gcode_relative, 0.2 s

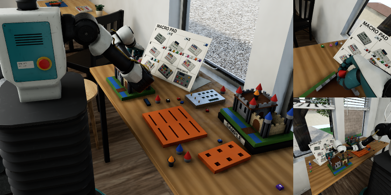R 470 -470 112, 13 8 -99, 64 -77 3, 16, tips 15 31 124, 24 60 125, 7 64 125, -10 43 56, -22 42 51. Base. Camera -1001 -171 728, 84 -22 -50, -25 -97 0

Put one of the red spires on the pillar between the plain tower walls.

G91 G1 X0.0 Y0.0 Z0.0 A0.0 B0.0 C0.0 S1.0
M100 (thumb) -0.9 -5.9 1.8
M100 (index) -0.1 2.6 0.5
M100 (middle) 0.2 2.7 0.6
